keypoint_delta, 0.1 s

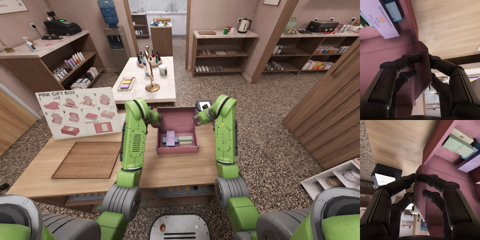R 116 502 475, -20 83 52, -88 8 -46, 0, tips 18 -11 145, 18 4 143, -18 12 145, -18 -4 143. L -143 502 469, 5 82 56, -98 -7 18, 0, tips 18 12 145, 18 -3 142, -18 -14 146, -18 3 142. Base. Camera 663, 0 73 69, 100 0 0

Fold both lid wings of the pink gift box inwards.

R469501491546499502542499516t500508496i500496498m500488495r500504498 L523500496472502493473501502t501491496i500507497m500519492r500493496 B500500500
